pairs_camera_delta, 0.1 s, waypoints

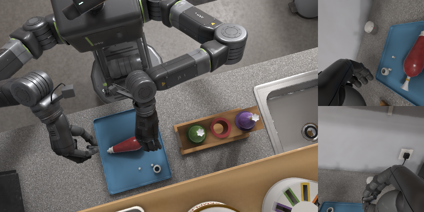R -188 114 700, 52 32 79, -4 94 -35, 6, tips 15 37 124, 24 57 125, 7 60 125, -10 42 56, -22 42 51. L -20 89 840, 36 23 90, 27 -95 14, 63, tips 15 -8 124, 21 -86 125, 4 -86 125, -13 -86 122, -28 -88 109. Base. Camera 1913, -1 -17 -99

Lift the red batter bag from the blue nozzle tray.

R: position x=+1 y=+0 z=+0 rotation rx=+0.0 ry=-0.1 rz=+0.1 grip=-6 thumb thumb_x=+1 thumb_y=+11 thumb_z=-3 index index_x=-1 index_y=-5 index_z=-2 middle middle_x=-1 middle_y=-5 middle_z=-3 ring ring_x=+0 ring_y=-1 ring_z=+1 little little_x=+0 little_y=+0 little_z=+0 | L: position x=-38 y=+21 z=+14 rotation rx=+1.4 ry=-6.1 rz=-17.7 grip=+1 thumb thumb_x=+0 thumb_y=+0 thumb_z=+0 index index_x=+0 index_y=+0 index_z=+0 middle middle_x=+0 middle_y=-1 middle_z=+0 ring ring_x=+0 ring_y=+0 ring_z=+0 little little_x=+0 little_y=+0 little_z=+0 | base forward=+1 left=+0 turn_left=+0.0
